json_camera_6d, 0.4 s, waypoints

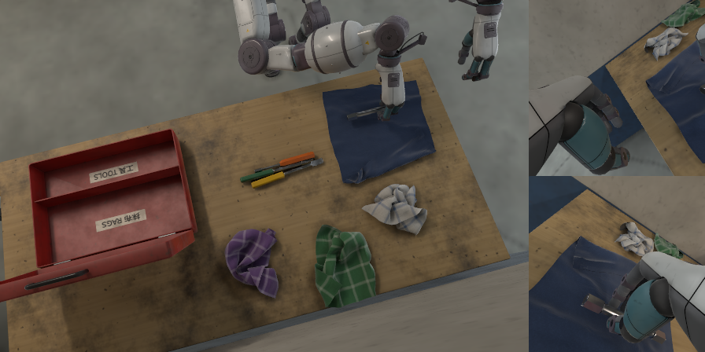R 388 -224 1274, 1 29 96, 8 95 -29, 13, tips 21 43 153, 30 74 155, 6 78 154. L 622 -336 1217, 5 37 93, -16 -91 37, 36, tips 21 -30 153, 30 -86 155, 6 -86 154. Base. Camera 2020, -4 -29 -96
{"right": {"position": [0.388, -0.224, 1.274], "rotation": [0.997, -0.078, 0.012, 0.078, 0.954, -0.289], "gripper": 0.013, "thumb": [0.021, 0.043, 0.153], "index": [0.030, 0.074, 0.155], "middle": [0.006, 0.078, 0.154]}, "left": {"position": [0.622, -0.336, 1.217], "rotation": [-0.986, 0.167, -0.013, -0.160, -0.915, 0.371], "gripper": 0.036, "thumb": [0.021, -0.030, 0.153], "index": [0.030, -0.086, 0.155], "middle": [0.006, -0.086, 0.154]}, "base": [0.000, 0.000, 0.000]}

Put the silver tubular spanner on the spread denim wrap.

{"right": {"position": [0.412, -0.227, 1.292], "rotation": [0.998, -0.068, 0.009, 0.068, 0.956, -0.287], "gripper": 0.000, "thumb": [0.026, 0.063, 0.146], "index": [0.029, 0.059, 0.149], "middle": [0.006, 0.073, 0.152]}, "left": {"position": [0.621, -0.336, 1.216], "rotation": [-0.986, 0.166, -0.014, -0.159, -0.915, 0.372], "gripper": 0.036, "thumb": [0.021, -0.029, 0.153], "index": [0.030, -0.087, 0.154], "middle": [0.006, -0.087, 0.154]}, "base": [0.000, 0.000, 0.000]}
